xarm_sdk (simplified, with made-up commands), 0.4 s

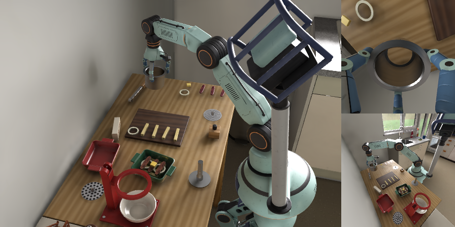R 507 -305 131, -1 1 -100, 85 52 0, 96, tips 0 -60 147, 46 27 147, -47 27 147. Base. Camera 73 1110 1122, 19 -74 -64, -97 -24 -1
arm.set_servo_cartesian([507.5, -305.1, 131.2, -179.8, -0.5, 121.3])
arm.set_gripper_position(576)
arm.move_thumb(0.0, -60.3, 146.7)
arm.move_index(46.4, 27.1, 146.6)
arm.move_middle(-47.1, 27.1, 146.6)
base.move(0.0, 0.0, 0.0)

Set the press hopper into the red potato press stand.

arm.set_servo_cartesian([490.0, -210.5, 169.5, -179.2, -0.8, 118.3])
arm.set_gripper_position(484)
arm.move_thumb(0.0, -49.1, 146.8)
arm.move_index(33.4, 16.1, 145.6)
arm.move_middle(-35.0, 19.8, 146.4)
